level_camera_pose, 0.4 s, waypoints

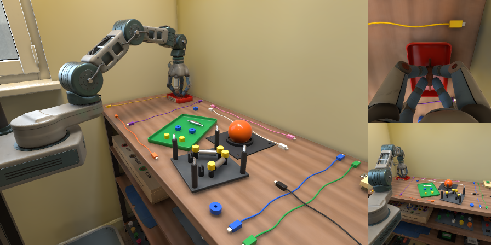R -35 309 1155, 0 100 0, 97 0 -24, 18, tips 0 -18 156, 19 0 156, 0 19 156, -18 0 156. Base. Camera 345, -1 38 92, 100 3 0
R491577539500600500597500476018t500500500i500500500m500500500r500500500 B500500500

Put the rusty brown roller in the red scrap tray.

R491581539500600500597500476004t500528482i457500465m501457463r542500466
